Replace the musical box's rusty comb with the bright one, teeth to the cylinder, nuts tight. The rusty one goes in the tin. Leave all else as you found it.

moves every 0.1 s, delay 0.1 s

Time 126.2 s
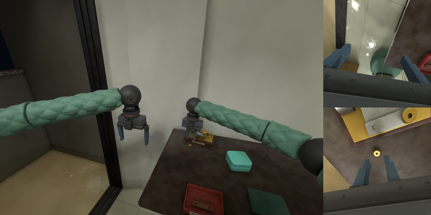C524 R544635430500600500589500455031e622578329 L469604384500600500596500473110e352564341

R501510498
hold
hold
R500498499
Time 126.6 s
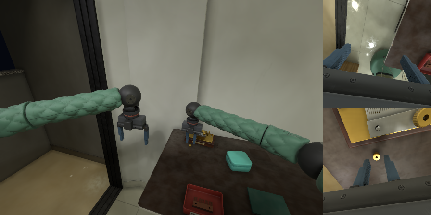C524 R544640430500600500592500461031e621581329 L469604384500600500596500473110e352563341

hold
R500500499
R501506499
R501513499
R500515499
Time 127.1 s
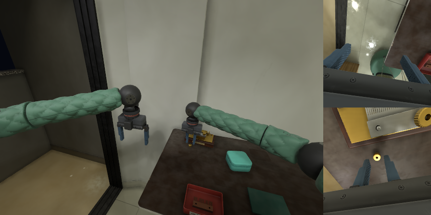C524 R544641430500600500592500460031e621582329 L469604384500600500596500473110e352564341

R500512499e491508503
R500506499e492504503
hold
hold
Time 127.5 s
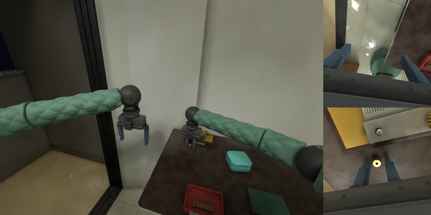C524 R544647430500600500592500460031e620584329 L469604384500600500596500473110e352564340

R500498499500500500481
hold
hold
hold
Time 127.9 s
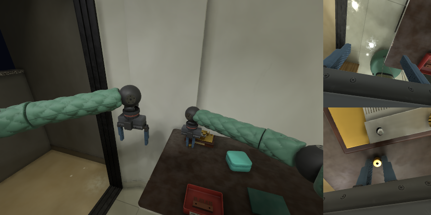C524 R544647430500600500592500460018e620584329 L469604384500600500596500473110e352564341

R501497498
R501494498500496500500
R501489499500489500492
R500484499500473500500
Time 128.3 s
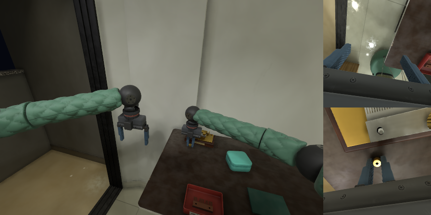C524 R544645430500600500593500464017e621584329 L469604384500600500596500473110e352564341

R500481499500457500500e495491503
R500478499500450500500e495486504
R501475499500450500500e495486504
R501476499500450500500e494490504
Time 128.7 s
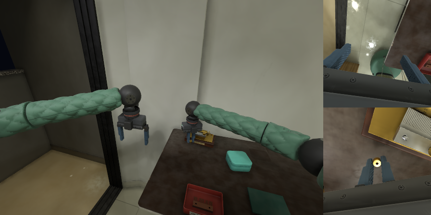C524 R543637430500600500597500526017e621578330 L469604384500600500596500473110e352563341

R502477500500449500500e494492503
R502481500500449500500e493493504
R503484502500449500500e493492504
R505487504500449500500e491495505
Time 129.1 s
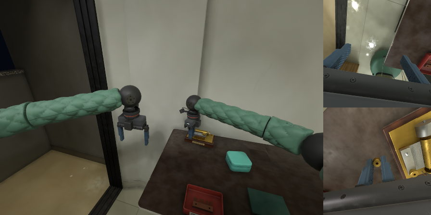C524 R544629431500600500552500585017e622573330 L469604384500600500596500473110e352563341

R507488507500448500500e490497505
R508491508500448500500e489496506
R509495509500449500500e489501505
R511496513500451501500e487502506
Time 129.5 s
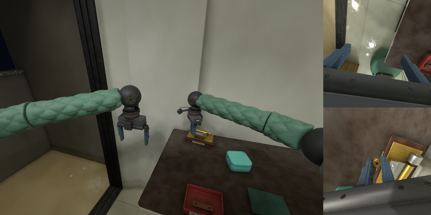C524 R547625434501600500478500597017e621569331 L469604384500600500596500473110e352563341

R512497514501452500500e487500506
R512499513501450500500e485501508
R511498512501449500500e485501508
R509499510500449500500e486503505
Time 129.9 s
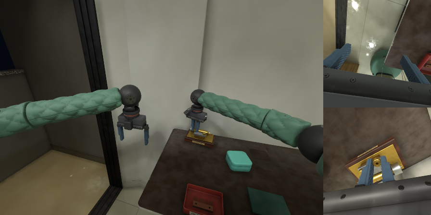C524 R551625440500600500418500557017e619568332 L469604384500600500596500473110e352563341

R507499506500451500500e487505505
R504499503501468500500e489505505
R502498500501487500500e491504504
hold
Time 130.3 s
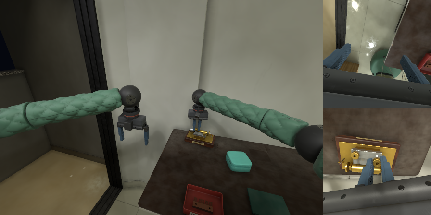C524 R554626443500600500400500504017e617568332 L469604384500600500596500473110e351563340

hold
R500503498
R500508498
R501509499
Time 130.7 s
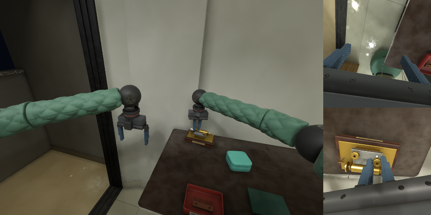C524 R554627443500600500400500503017e617568332 L469604384500600500596500473110e352563341

R501507499
R500503498
R500500498
hold
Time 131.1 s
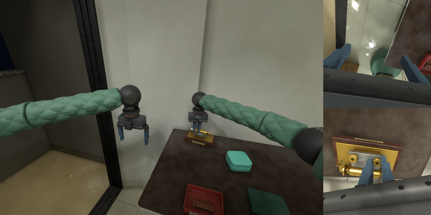C524 R554630443500600500400500504017e617570332 L469604384500600500596500473110e351564340

hold
R500498499500523500500
R500499499500546500500e488504506
R500499499500554500500
R500499499500555500500e489505505
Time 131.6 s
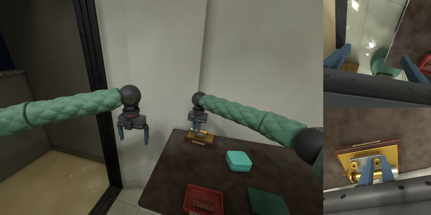C524 R554629443500600500411500545017e617570332 L469604384500600500596500473110e351563341

R500499499500555501500
R500499499500555501500e490504505
R500499499500555500500
R500499499500554500500
